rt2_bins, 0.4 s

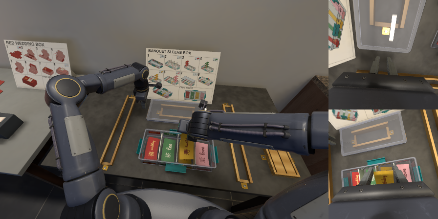R 396 -52 128, 48 6 -88, -7 -99 -11, 58. L 583 195 56, 1 0 -100, -100 -1 -1, 20. Base. Camera 50 11 655, 65 9 -76, 13 -99 0

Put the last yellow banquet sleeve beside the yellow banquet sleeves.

0 129 127 113 130 127 128 132 128 128 128 128 128 128 208 128 128 128
